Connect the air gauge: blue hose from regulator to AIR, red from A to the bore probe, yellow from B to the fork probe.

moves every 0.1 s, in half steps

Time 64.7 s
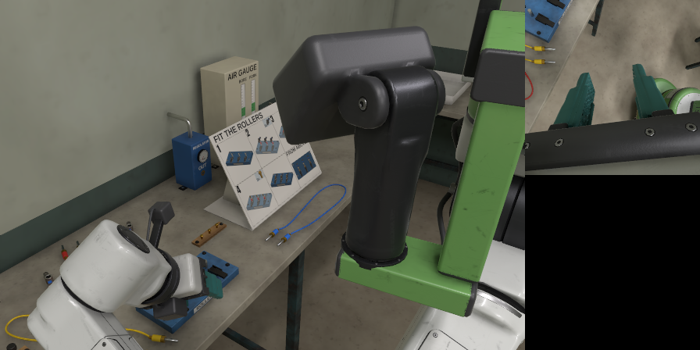C531 R477631374530576558594466496047e514620288

hold
R500500500 B501498500
B504493499
B507486497
B510479496
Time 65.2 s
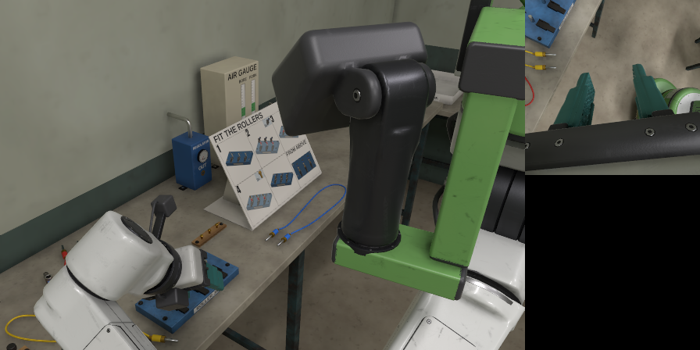C531 R477631380530576558594466496047e513620292

B513472495
B517466494
B520460493
B522454492
B525449491
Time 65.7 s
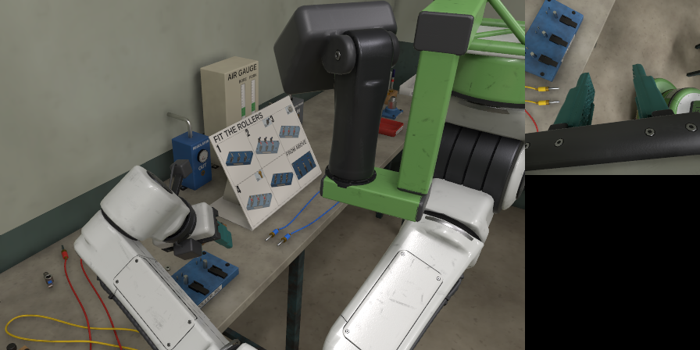C531 R479631408532576557594466493047e513620317

B527445490
B529442490
B530439490
B530437489
B531436488
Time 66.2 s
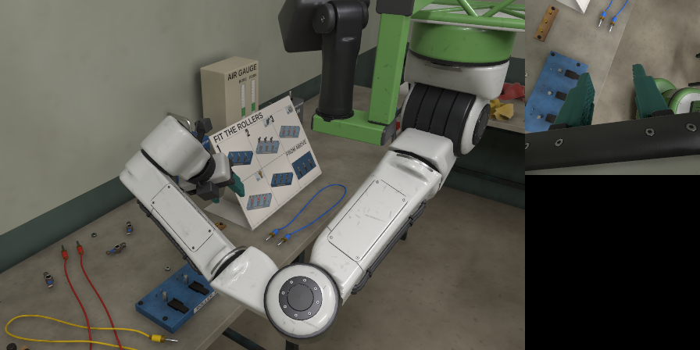C531 R483631451534576556593466489047e514620358

B531436488
B531437489
B530438489
B529440489
B528444490
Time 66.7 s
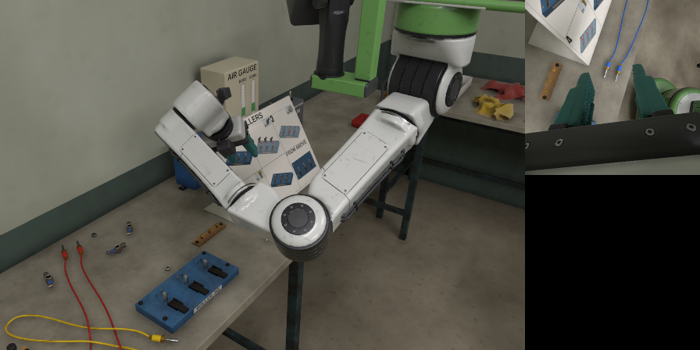C531 R490631495536576554593466486047e516620402

B526448491
B523452492
B521457492
B518463493
B515470495
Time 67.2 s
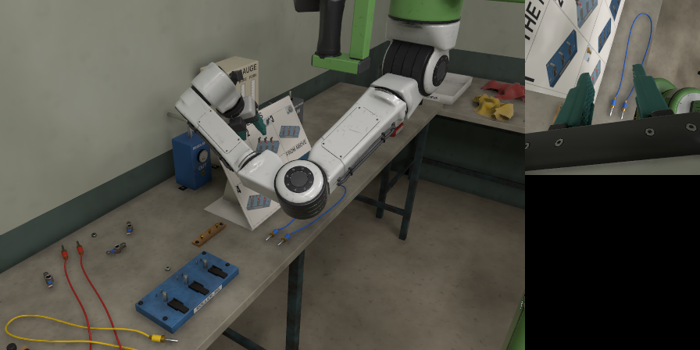C531 R495631526538576553592466483047e519620433

B512476496
B509483497
B505490498
hold
hold
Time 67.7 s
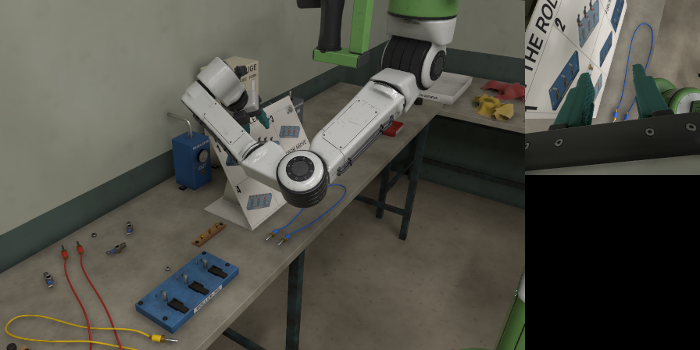C531 R497631534538576553592466482047e520620443

hold
hold
hold
hold
R502494519497506499500
R503488540496514495500
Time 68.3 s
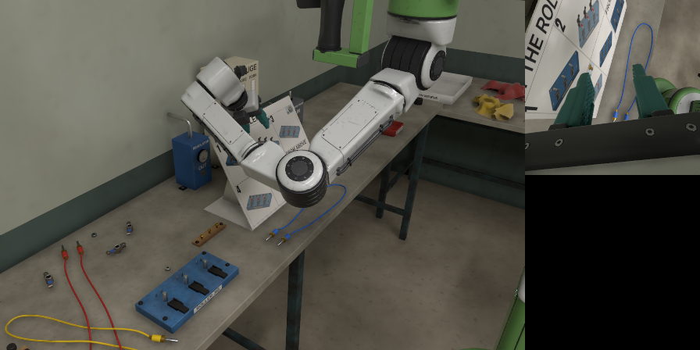C531 R497631535539576552592465481047e519619444

R503482565492524493500
R502480578490530492500
R501478585488532492500e422442599
R498476587488532492500e425422600
R492478585484532494500e433418609
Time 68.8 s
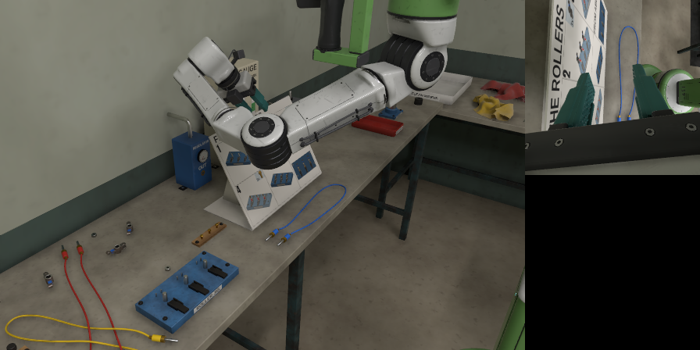C531 R497626554556576532582456462047e500606466

R486482581481530498500e446416617
R479488575479528503500e460414619
R471494566479528507500e472410618
R461500555477526513500e485416617
R457508546476522515500e499424608
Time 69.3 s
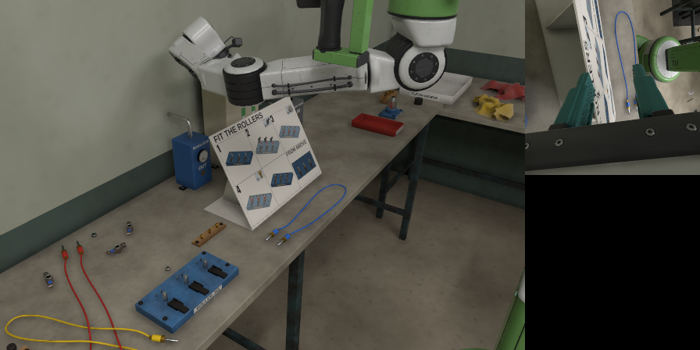C531 R490623573558581502571450451047e491584497

R465524534477518517500e504442597
R478542523479516516500
R496548511485510511500
R509542500
R511526495499502503500
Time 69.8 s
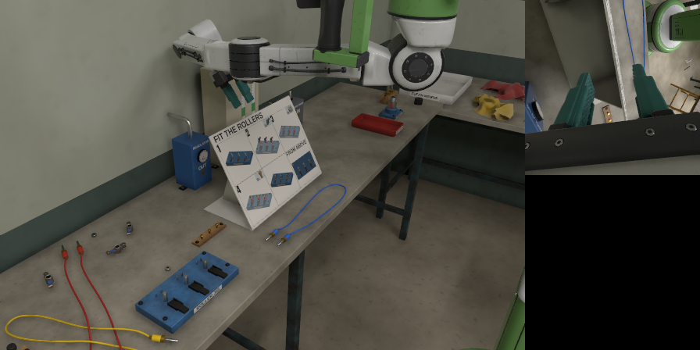C531 R486632578549585483571449451047e492578513

hold
hold
hold
R511512495
R522524490
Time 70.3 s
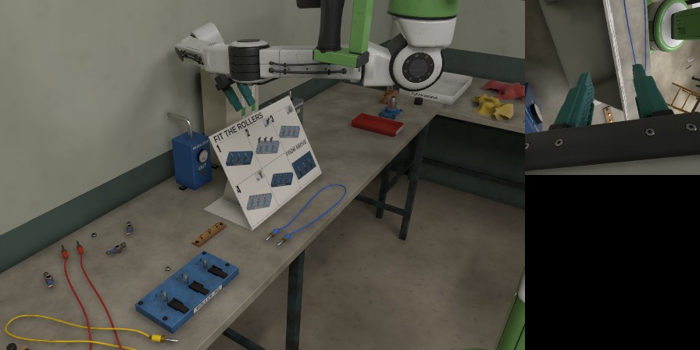C531 R488634578549586483571450450047e492580512

R527534488
R526536490
R524536491
R523534492e500514485
R519532494
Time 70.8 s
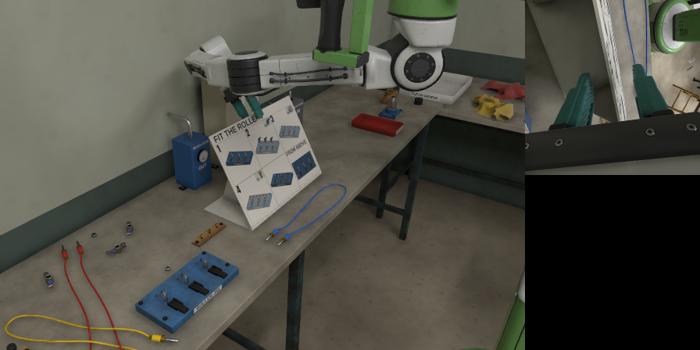C531 R494643575549586483571450450047e492585507

R517526494
R511516495
R504506498
hold
R500500500500500500460
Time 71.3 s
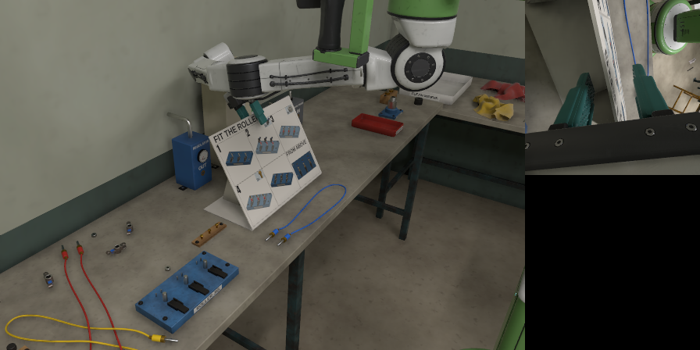C531 R496647574549586483571450450047e492587506

R500498500500500500460
R500498500500500500460
hold
R500500500500500500460
R500500500500500500464
hold
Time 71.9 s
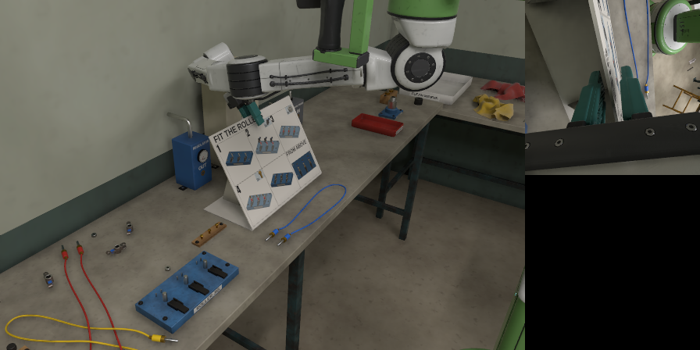C531 R496647574549586483571450450017e492587506

hold
hold
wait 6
R503498501
hold
hold
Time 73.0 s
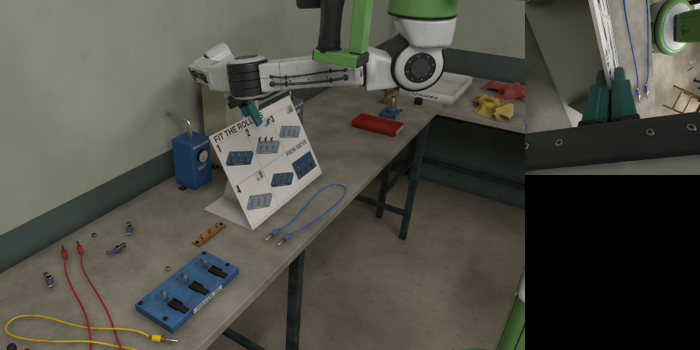C531 R496647575549586483571450450007e492587506

R500498500
hold
R501490502
R505474506
R518466520
R534472542
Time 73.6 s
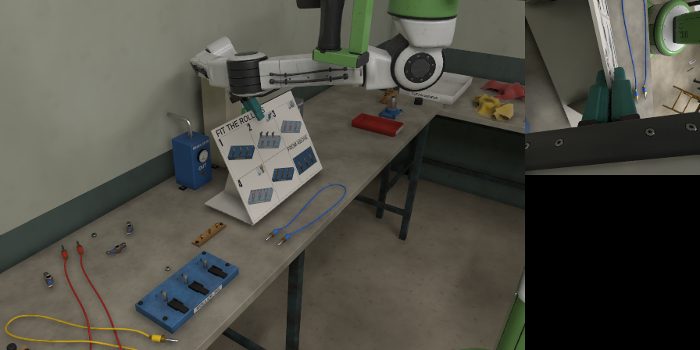C531 R499643578548586483571450450007e492585507

R550484561e509492553
R558492575
R562496579
R564498583
R566498582
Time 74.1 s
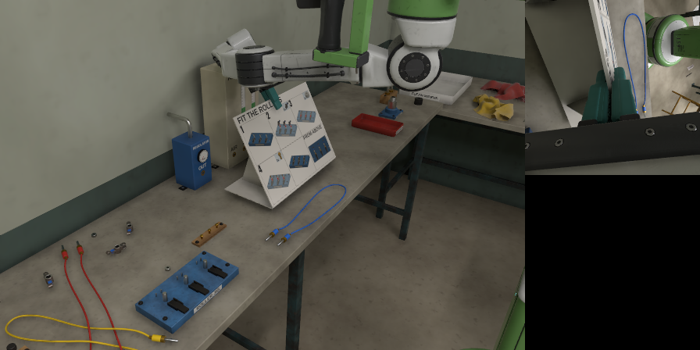C531 R514642597548586483571450450007e496586524

R566498582e533500577
R566498582e537496582
R564498583e543496579
R565498580
R567498579
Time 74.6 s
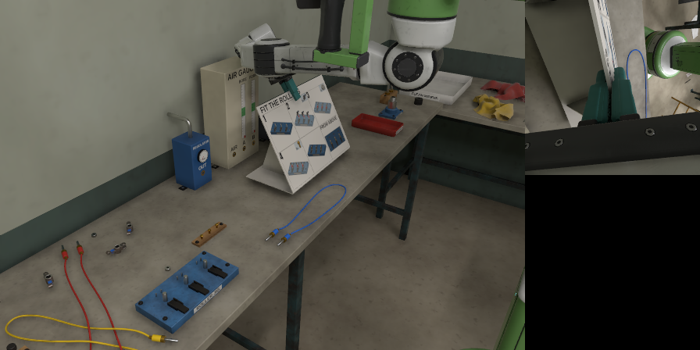C531 R531641619549586483571450450007e506586545

R572498575
R577498568
R586498558
R591498546e547498545
R596498538e542496540
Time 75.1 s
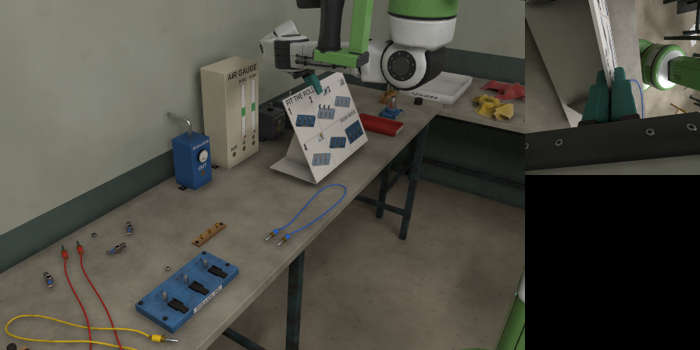C531 R552642634548586483571450450007e520587561

R598496532
R601498529
R600496527
R597498524
R592498524
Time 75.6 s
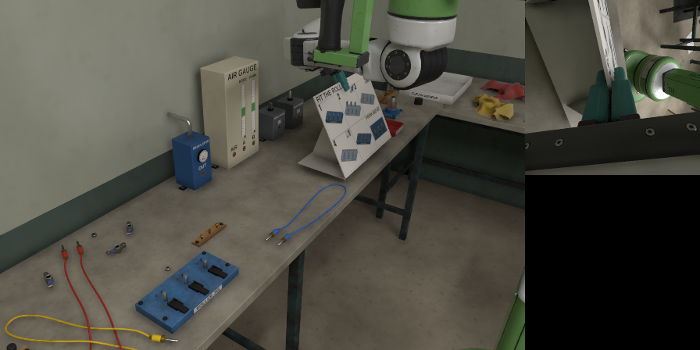C531 R578642642548586483571450450007e532587570

R574504519
R550514513
R525522506
R510524502e511508504
R504516500e505502502
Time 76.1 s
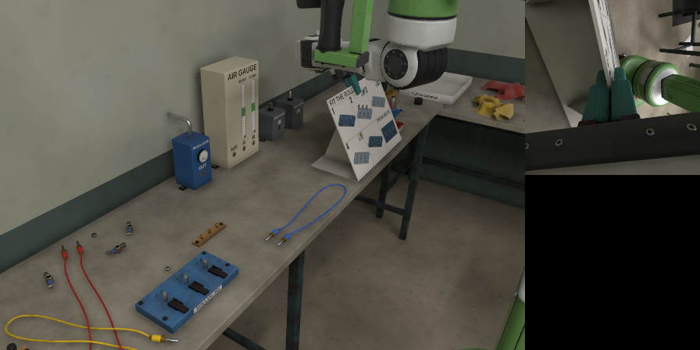C531 R587647644549586483571450450007e540590574

R502506499
hold
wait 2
R499500498500500500523
hold
hold
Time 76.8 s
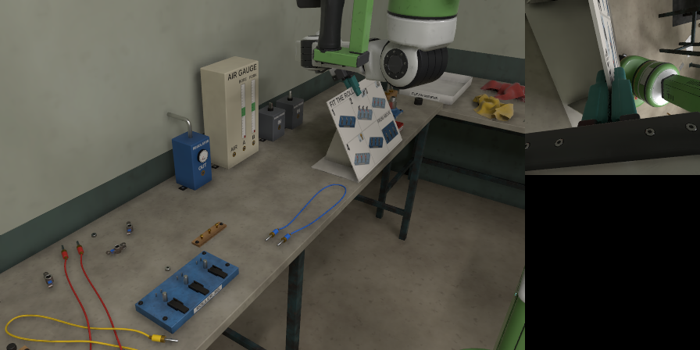C531 R588647644549586483571450450009e540590574

hold
hold
hold
hold
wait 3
R489478505
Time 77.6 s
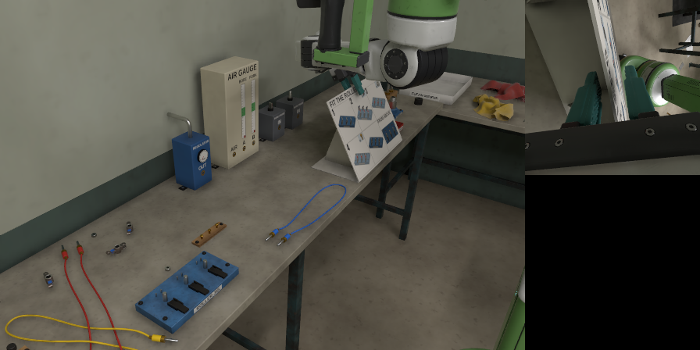C531 R588647644549586483571450450030e540590574

R476454509
R460428514
R453418508501504502500
R458428480505516502500
R467450447508530503500e442464469
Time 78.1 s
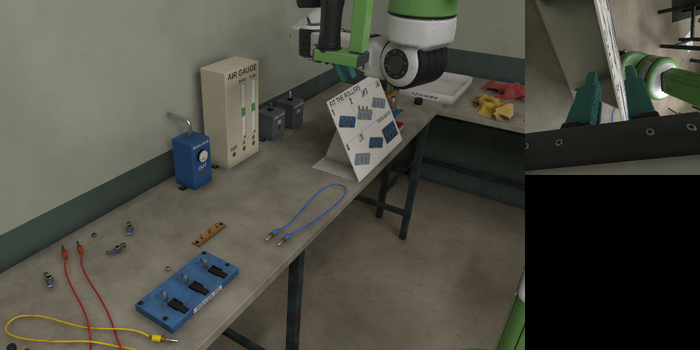C531 R578631645547586482569451446030e537581574

R473468427511536504500
R482478422512538503500
R486482421513538500500
R487486423513538499500
R487486423511538500500
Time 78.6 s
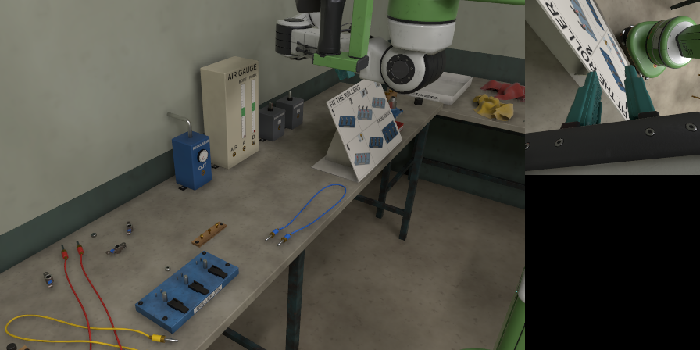C531 R573625626539590478548460422030e520577562

R487488423510538498500
R486492425512538497500e458496455
R482498427511538495500e460498455
R478506428511538495500
R475520430509538496500
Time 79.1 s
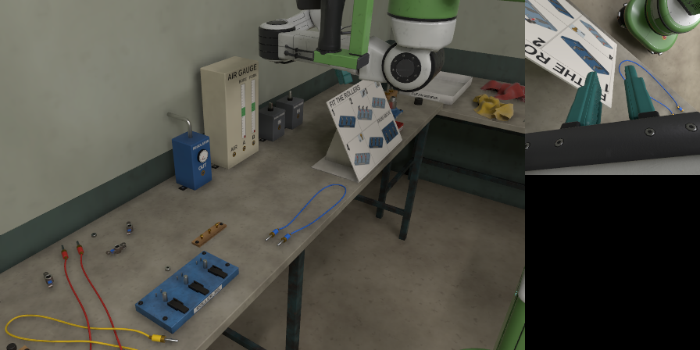C531 R569624606533591476517469407030e508577549

R470526434509538496500
R467536436508540494500
R460544437506538495500e471524445
R459550439506538495500
R457554440506538495500
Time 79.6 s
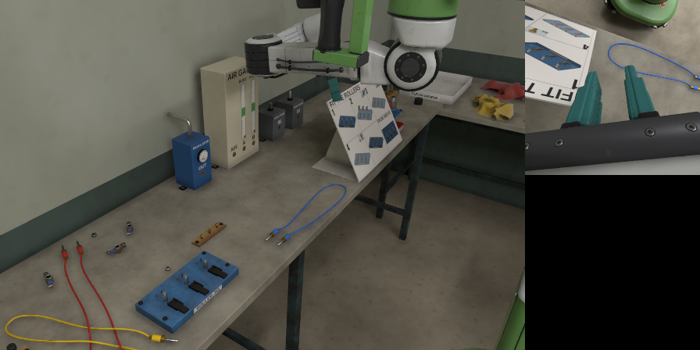C531 R559634590528592473483477404030e500583535

R456558441506538493500
R456556441506538493500
R456554441506538493500
R457554440506540493500e485520443
R456554443506538493500e487518442
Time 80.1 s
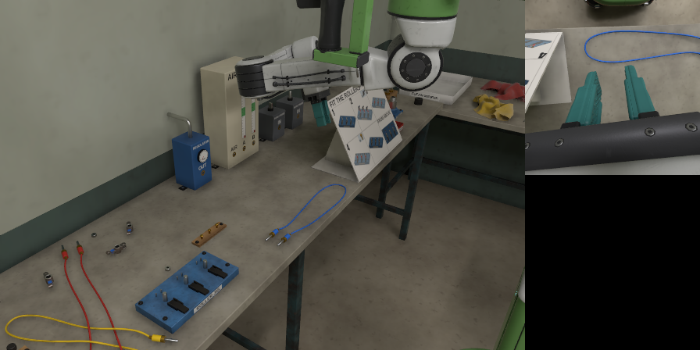C531 R548649574524592469450484415030e496592520

R456556443505538491500e490518443
R456556441503538492500
R456554441503538492500
R458554442503538492500
R458554442502538490500
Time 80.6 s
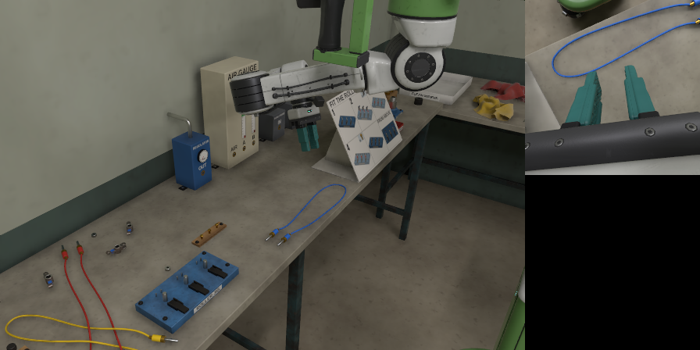C531 R536663559520592465423492436030e494597505

R458552442500540491500
R459548444499538492500e496498462
R463542447499538492500
R467534447497538493500
R471528450495540494500
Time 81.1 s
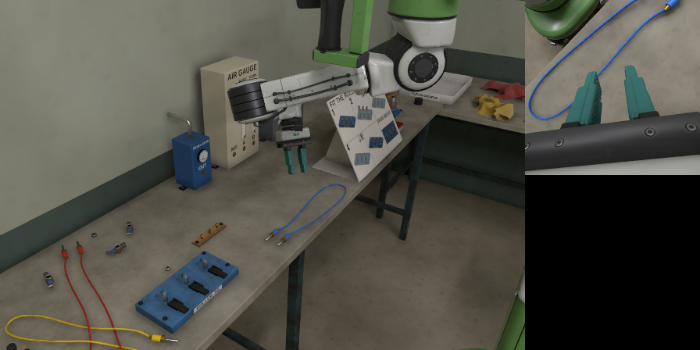C531 R526675545514590458406499466030e493598495

R477522453492540497500
R480514456492538497500
R483508457490538498500
R485502458489538500500
R490500463489538500500
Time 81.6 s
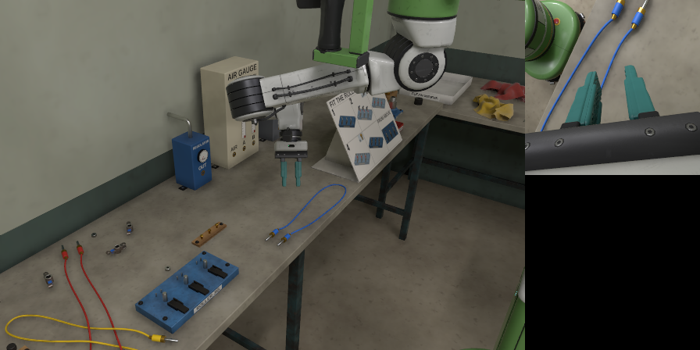C531 R521679533499586449400500501030e493595494

R488500464489538500500e495476513
R487500462490538502500e496476515
R487498462488538503500e496478515
R488500464488538503500e497484512
R486500465491536504500e499484512
